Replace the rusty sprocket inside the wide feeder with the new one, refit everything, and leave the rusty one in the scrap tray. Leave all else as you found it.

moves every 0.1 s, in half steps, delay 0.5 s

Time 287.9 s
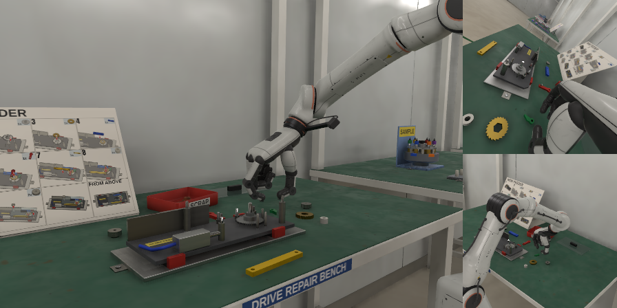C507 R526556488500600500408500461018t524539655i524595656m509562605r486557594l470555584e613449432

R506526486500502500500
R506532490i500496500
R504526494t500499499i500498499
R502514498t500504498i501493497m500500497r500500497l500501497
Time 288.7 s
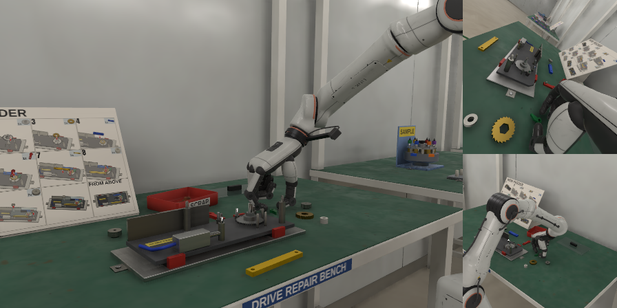C507 R527563486500600499407500462011t524544654i525589656m509562605r486557594l470555584e612449432

Rt500505499i500495499m500500495r500500496l501501496
Rt501508498i501493498m500500496r500500496l501501497
Rt501508498i501492498m500500496l500501497
R502496500t501509498i501492498m500500496r500501496l500501497
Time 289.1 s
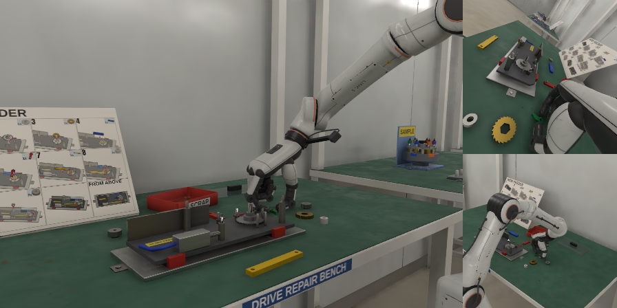C507 R527564486500600499407500463005t525547653i526585654m509561603r486557592l470556583e612449432

R502490498t501510497i502491497m500500496r500501496l500501497
R502476498t501511496i502490496m500500496r499501496l500501497
R502460498i502489495m500501496r499501497l500501497
R502444500t501511495r499502498
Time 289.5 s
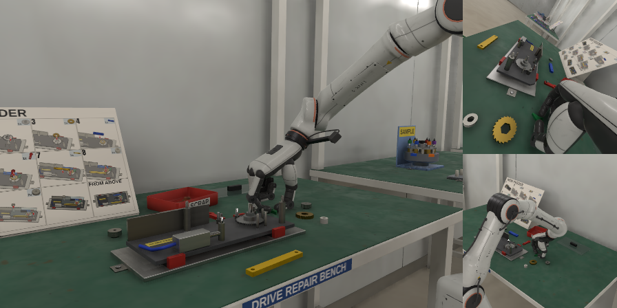C507 R527564486500600500407500463000t525551652i526581654m509561597r486557587l470557578e612449432

R502434496500498500500
R495424482500496500500i502488494m500502499r500502499l500501499
R487422462500494500500
R476442437500490500500t502512495r500502499
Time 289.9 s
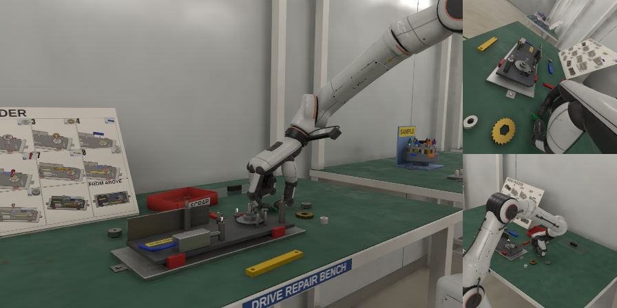C507 R527559485500600500407500463000t525551654i527580656m509562591r486558581l469559574e614448431

R465466413500488500500
R461488401498486498500
R463498403498486500500
R467516417498486500500
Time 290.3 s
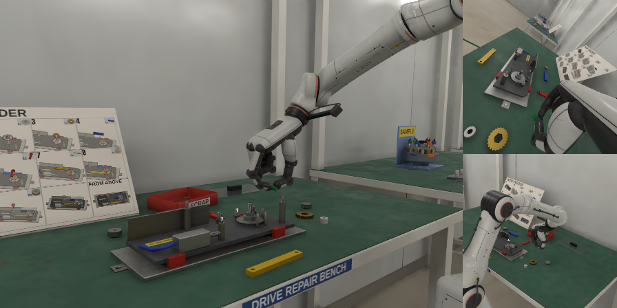C507 R525544482499600500408500461000t524551654i526580656m509564589r486560580l469560572e617444425

R474532435498490500500
R487538464498494502500
R498532488
R504516500
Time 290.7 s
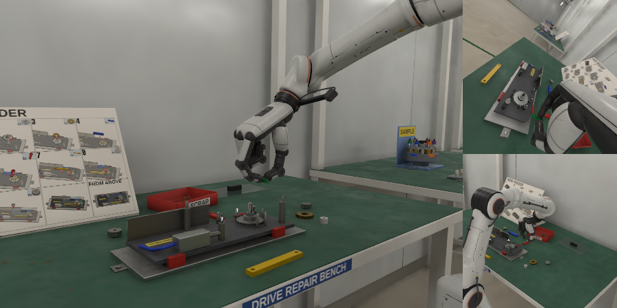C507 R516540462500600500412500452000t524551654i526580656m509564589r486561580l469560572e616442418

hold
hold
R504502502500506500500
R504506502500510500500
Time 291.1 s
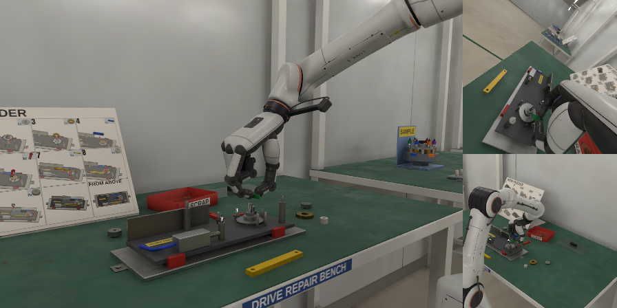C507 R512547453500600500415500447000t525551654i526580656m509564589r486561580l469560572e614443417

R506508500500510500500
R506508498500510500500
R502504500
R500502500
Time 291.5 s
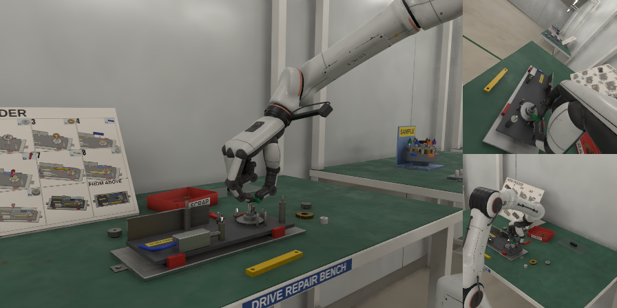C507 R513548453500600500414500449000t525551654i526580656m509564589r486561580l469560572e614443417

R500504500
R502504498
R502502498
R502502500
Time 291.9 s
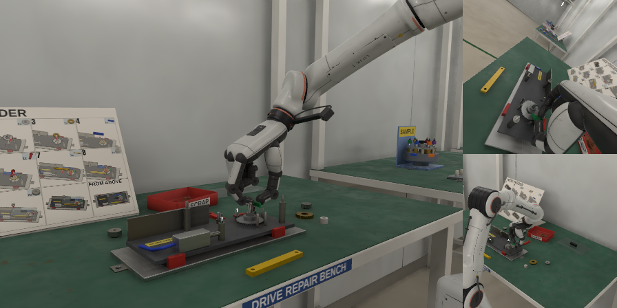C507 R513550453500600499411500454000t525551654i526580656m509564589r486561580l469560572e615442416

hold
hold
hold
R502502500
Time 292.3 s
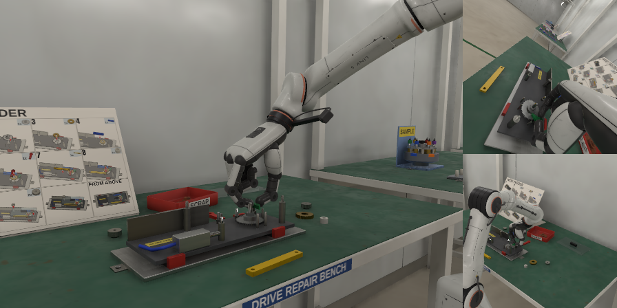C507 R513551453500600499411500454000t525551654i526580656m509564589r486561580l469560572e614442416

R502506500
R502508498
R502504498
hold
hold
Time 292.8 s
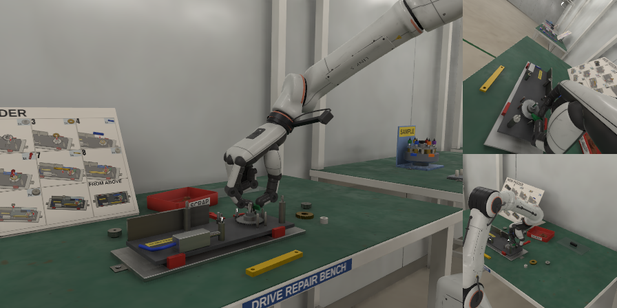C507 R513552453500600499411500454000t525551654i526580656m509564589r486561580l469560572e614443417

hold
hold
R504500500
hold
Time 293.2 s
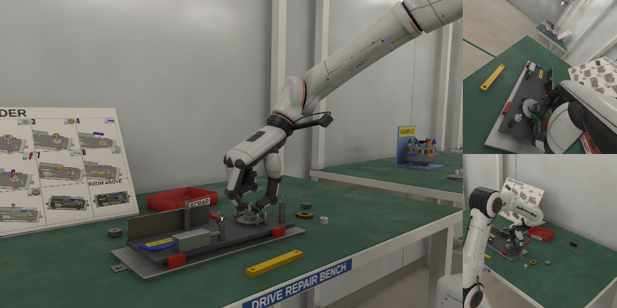C507 R513553453500600499411500454000t525551654i526580656m509564589r486561580l469560572e614443417

R502500502
hold
R502500500
Rt501509496i501491495
Rt500503499i500497499
Rt500499500i500501500
hold
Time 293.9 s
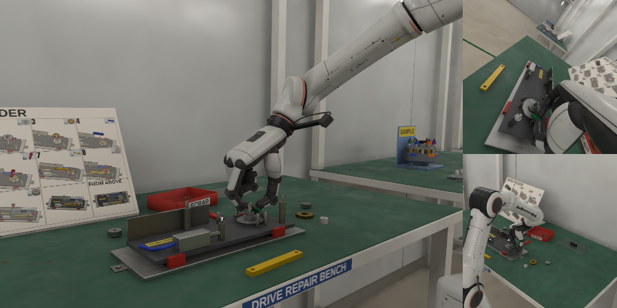C507 R513553453500600499411500454000t525551654i526580656m509564589r486561580l469560572e614443417

Rt500498500i500502500
Rt500497500i500503500
Rt500494500i499507500m500499502r500499502l500499502
R502500500i499509500m500499508r500500505l500500504
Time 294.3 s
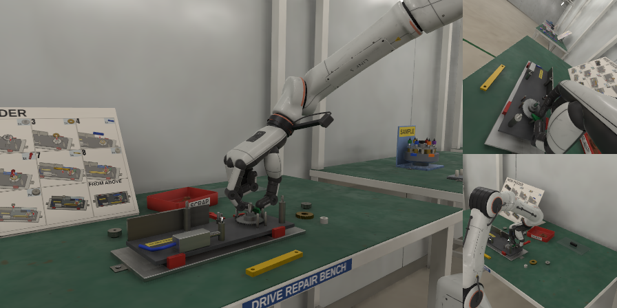C507 R513553453500600499411500454000t524551654i526580656m509564589r486561580l469560572e614443417

Rt500497500i498509501m500497511r500499506l500498505
Rm500498511r500495506l501497508
R502496500m500500508r500496506l501498505
R500488500m500500503r500499506
R500478500i499502501m500501503r500501505l501500502
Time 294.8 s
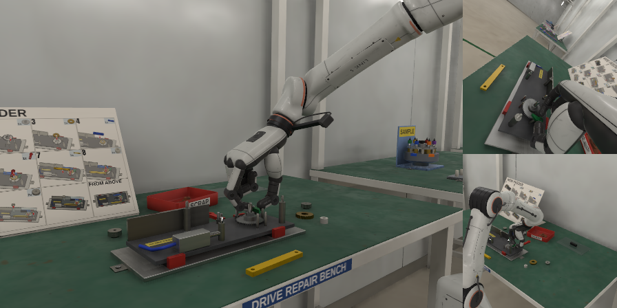C507 R513553453500600499411500454007t524546654i526585656m509563590r486560581l468559573e614443417

R502466500i500499500r500500503
R504458500500502500500i500497500r500500502l500500502
R508450504500506500500l500499502
R516450509500510500500
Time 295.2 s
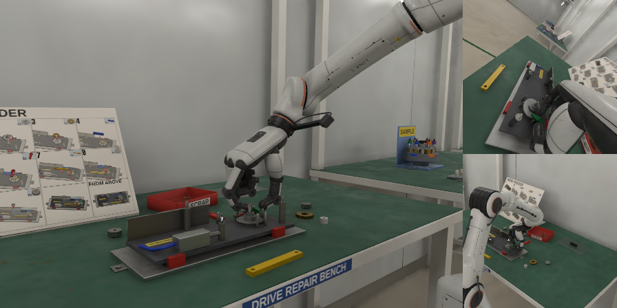C507 R513553453500600499411500454011t524544654i524592656m509561603r486556589l469557581e614443417

R531466521500520500500l501499501
R543488531500530500500i500499500
R549498534500534500500
R549498534500534500500
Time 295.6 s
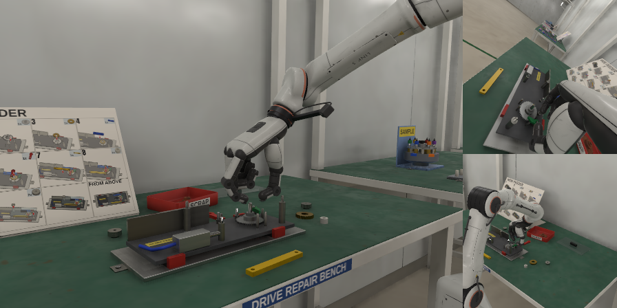C507 R513545453500600499411500455011t524544654i524591657m509562605r486557593l469557583e617441414

R549498534502534498500
R549498534502534498500
R549498534502532500500
R551498534500534500500
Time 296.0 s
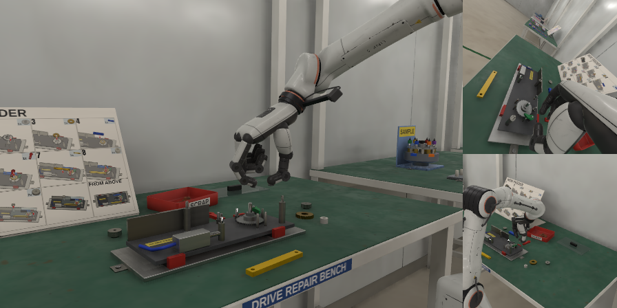C507 R520540459499600499404499472011t524544654i525590657m509562605r486557594l470556584e625438410

R549498534500534498500
R549502534502534498500
R547518532502532498500
R543538531502530498500
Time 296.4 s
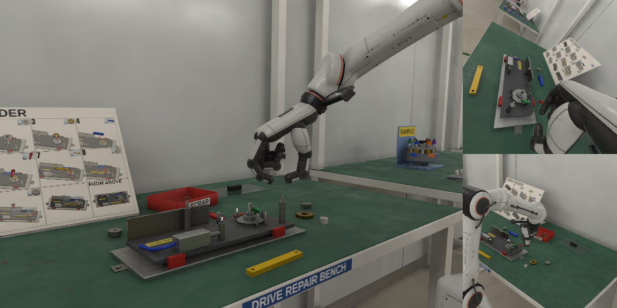C507 R531540467499600499400499499010t524544654i525590657m509562605r486557594l470556584e633436405

R531556521502520498500
R518566511502510498500
R506554504
R502534500
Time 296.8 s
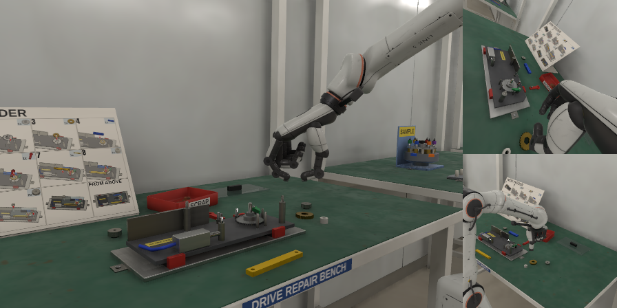C507 R540540473499600499402499522010t524544654i525590657m509562605r486557594l470556584e637435401

R502514498502500500500
hold
hold
hold
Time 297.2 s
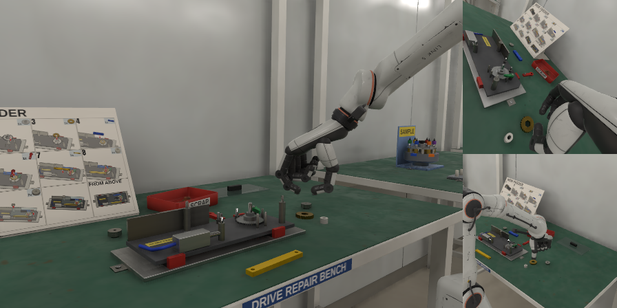C507 R547553478500600499407500538010t524544654i525590657m509562605r486557594l470556584e636435403

R500502498t500497500i500503499
R498504496t499491500i499508499
R498506496t499488501i499511500
R498506496
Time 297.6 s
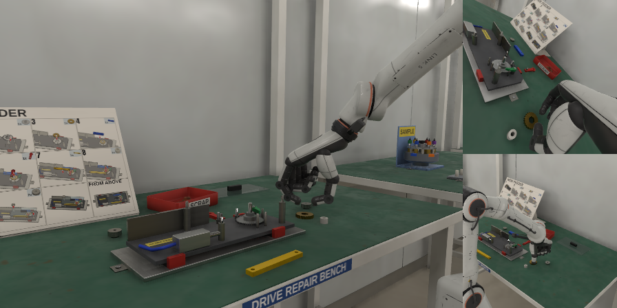C507 R547556478500600500407500538010t524544654i525590657m509562605r486557594l470556584e635435404

R498508494500502500500
R498512494
R498520494
R498526496
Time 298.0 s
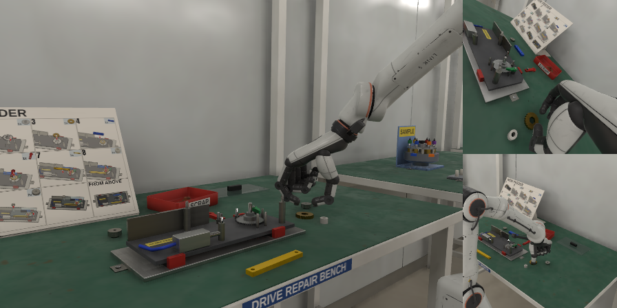C507 R547556478500600500407500537015t524541654i524593656m509562605r486557594l470556584e635436404

R500522496
R502514498
R504508498i499501501
R504508498
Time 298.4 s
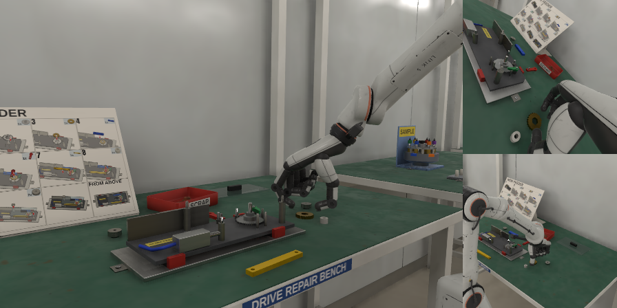C507 R546559477500600500408500538028t523532655i524601657m509562605r486557594l470556584e634436405

R504508498500500500500
Ri499502502
hold
Rt501505500i500498501
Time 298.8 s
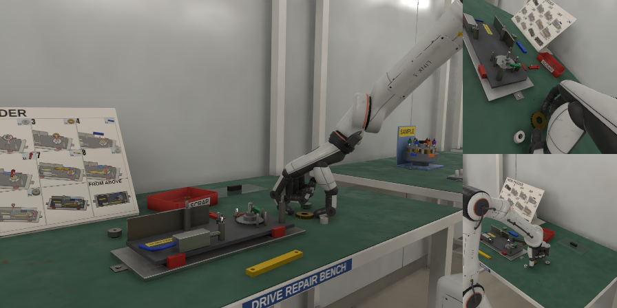C507 R545563476500600500408500538028t523532655i524601656m509562605r486557594l470556584e632436407

Rt501507500i500496501
hold
Rt501504500i501496501
Rt500501499i500497499
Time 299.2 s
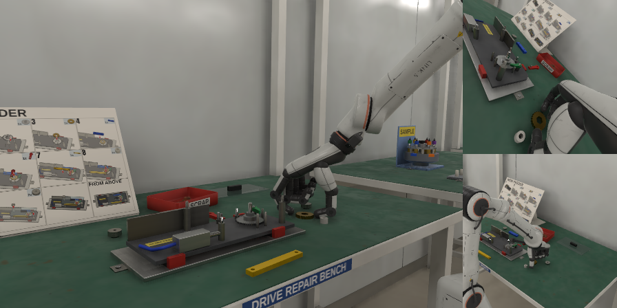C507 R545563476499600500408499538028t523532655i523601656m509562605r486557594l470556584e632436406

Rt501510496i502489496m500500496r500500497l500500497
Rt501519493i503481493m500499495r500500496l501500496
Rt502522492i504479492r500500496l501501496
R502504498t502522492m500500495r500500496l501501496
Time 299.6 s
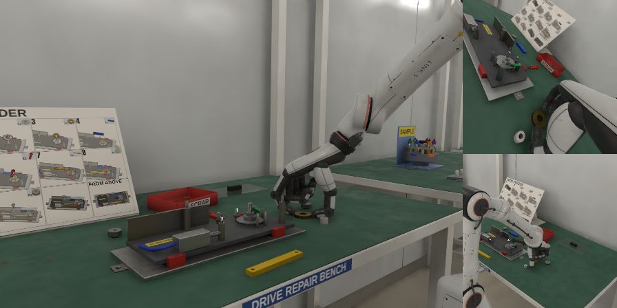C507 R545563476499600500408499538022t524537655i524598656m509562605r486557594l470556584e632436406

R502500498m500500495r500500496
R502494498i503479492r500501496l501501497
R502482498m500500496r500501496l500501497
R500468500t502520492i503481492m500500496r499501496l500501497
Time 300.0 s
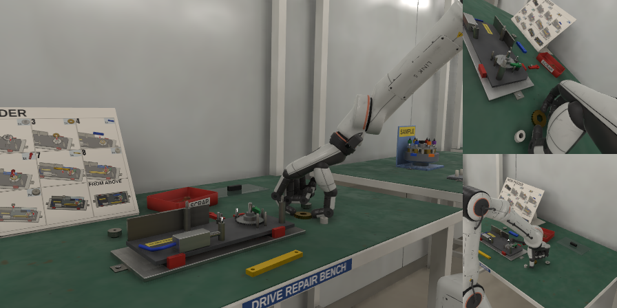C507 R546563476500600500408499539019t524539654i524596655m509561601r486557590l470556581e632436407

R500452500t502516494i503485494m500500496r499501496l500501497
R502442498t502514495i502487495m500500496r499501496l500501497
R496428494500496500500t502516494i503485494m500501497
R488424486500492500500t502519492i503483492m500502498r500502498l500501498
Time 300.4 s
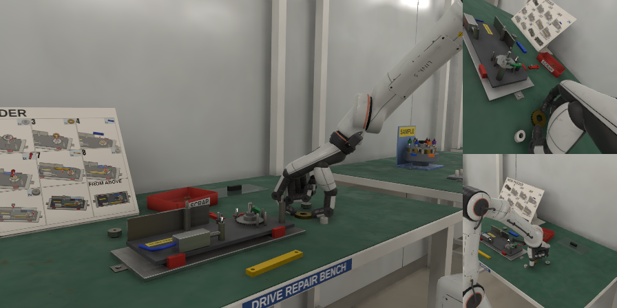C507 R546562476500600500408500538018t524539655i524595656m509561596r486558585l470557577e633436406

R469436469498482500500t503521491i504481491m500502499
R450452454498472500500t503522491i504479490r500502499
R438476446500466498500t503524490i504477489
R436492442500464500500
